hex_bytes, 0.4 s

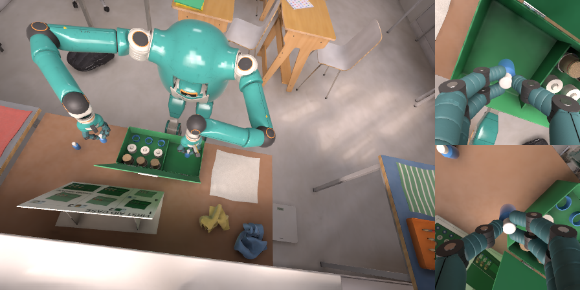R -359 845 412, -1 100 2, 79 0 62, 5, tips 0 -12 145, 12 10 146, -12 9 146. L 23 860 377, -7 100 -2, -94 -7 -32, 5, tips 0 12 145, 12 -10 146, -12 -10 146. Base. Camera 1028, 17 89 43, 98 -18 0

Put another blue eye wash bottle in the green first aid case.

800800800800800800FFF800800800800800800800800800800800800800800800FFF80080080080080080080080080068B800807
